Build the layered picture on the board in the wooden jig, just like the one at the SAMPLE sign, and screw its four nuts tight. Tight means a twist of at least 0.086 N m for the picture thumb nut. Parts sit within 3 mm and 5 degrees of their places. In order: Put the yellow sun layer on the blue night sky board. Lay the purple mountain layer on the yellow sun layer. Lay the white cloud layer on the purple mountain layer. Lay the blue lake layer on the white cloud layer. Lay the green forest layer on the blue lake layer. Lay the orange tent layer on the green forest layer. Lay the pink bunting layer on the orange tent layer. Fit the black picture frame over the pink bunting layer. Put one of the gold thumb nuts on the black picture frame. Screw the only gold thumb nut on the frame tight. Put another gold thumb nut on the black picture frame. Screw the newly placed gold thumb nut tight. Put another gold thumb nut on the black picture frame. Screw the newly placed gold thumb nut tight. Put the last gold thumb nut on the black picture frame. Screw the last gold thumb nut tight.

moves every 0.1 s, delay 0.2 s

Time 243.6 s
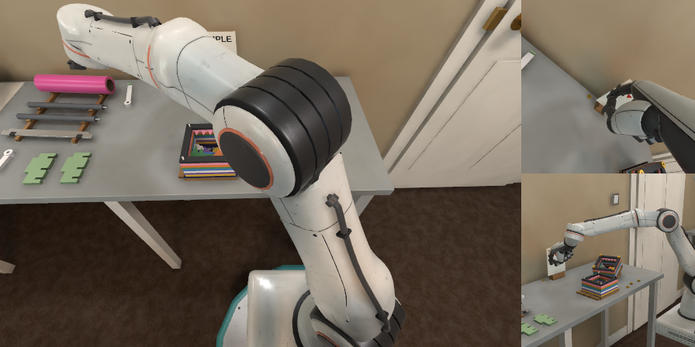C555 R444609406531594516515478596000t546611634i541656672m508557590r486554584l469553577e501545294 E500554

R491500517503501497500
R490501517503501497500
R491504517503501497500
R493509514502501497500
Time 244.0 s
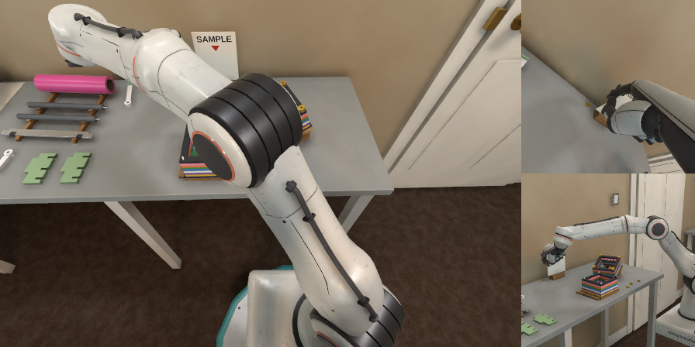C555 R440609413535592518515475596000t546611634i541656672m508557590r486554584l469553577e493553301 E500554

R496513509501501498500
R499515503
R501509500
R501502499
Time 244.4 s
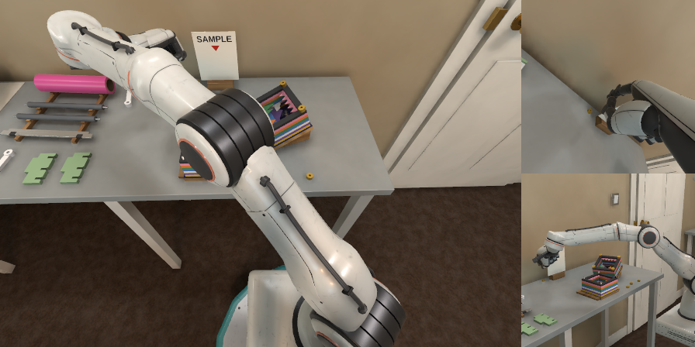C555 R437615419539590519516473595000t546611634i541656672m508557590r486554584l469553577e489560305 E500554

hold
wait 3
R501498499
R501498498
hold
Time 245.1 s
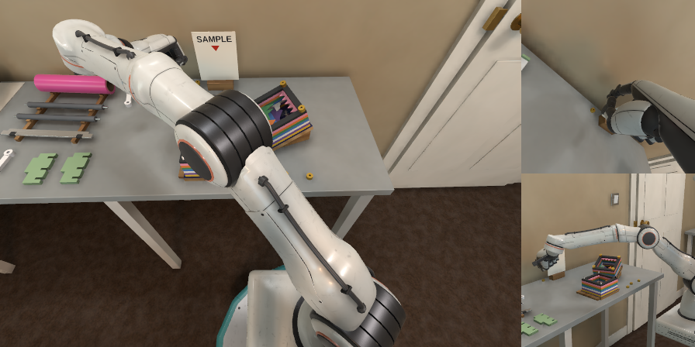C555 R437616419539590519516473595000t546611634i541656672m508557590r486554584l469553577e489560305 E500554

R500498499
hold
R501499499
R504503501
